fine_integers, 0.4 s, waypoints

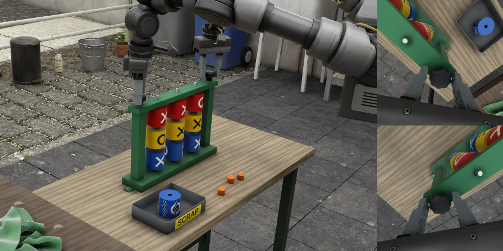R 560 -42 280, 0 0 -100, 66 75 0, 41. L 656 274 279, 0 0 -100, -30 95 0, 41. Base. Camera 56 1536 783, 31 -87 -38, -93 -36 6
55999,-4178,28004,-11004,-29423,-16,4129,65585,27362,27924,4744,-31053,-42,4129,0,0,0

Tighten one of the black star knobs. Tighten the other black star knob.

56034,-4231,28059,-11045,-29406,-7,1830,65628,27370,27878,4775,-31043,-34,1829,-13,1,1
